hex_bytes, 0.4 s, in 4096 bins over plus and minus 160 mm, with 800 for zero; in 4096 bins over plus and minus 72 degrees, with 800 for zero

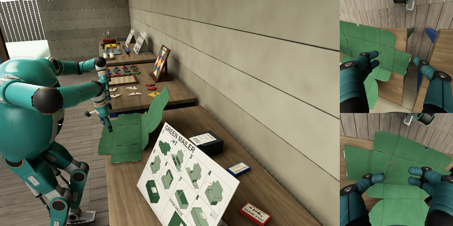R -337 591 1122, 5 97 23, -48 -18 86, 45, tips 0 -32 129, 12 31 130, -12 31 130. L -420 579 1504, 16 94 -31, -18 34 92, 76, tips 0 47 145, 12 -46 146, -12 -46 146. Base. Camera 1500, -1 42 91, 100 3 0

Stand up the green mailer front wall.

802803806800800800A478008008008008008008008008008008008008008008006598008008008008008008008008006877FF826
